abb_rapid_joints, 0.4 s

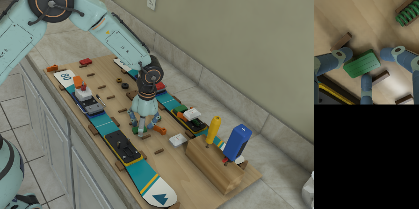R joints 20 28 100 4 45 49, 465 -170 27, 0 0 -100, 31 -95 0, 46, tips 0 -31 147, 26 15 146, -27 16 146. Torso joints 279. Base. Camera -25 -763 750, 53 58 -62, 80 -59 13
MoveAbsJ [19.7,27.9,99.7,4.0,45.3,49.4], vmax, fine, tool0;
g_MoveTo 45.9;
Set_thumb [0.0,-31.4,146.9];
Set_index [26.4,14.9,146.1];
Set_middle [-27.0,15.5,146.4];
Set_torso [278.8];
Set_base [0.0,0.0,0.0];

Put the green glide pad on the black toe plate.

MoveAbsJ [19.7,28.0,99.8,4.0,45.1,49.5], vmax, fine, tool0;
g_MoveTo 22.3;
Set_thumb [0.0,-18.3,145.9];
Set_index [15.9,9.7,147.1];
Set_middle [-16.9,9.6,146.4];
Set_base [0.0,-0.1,0.0];
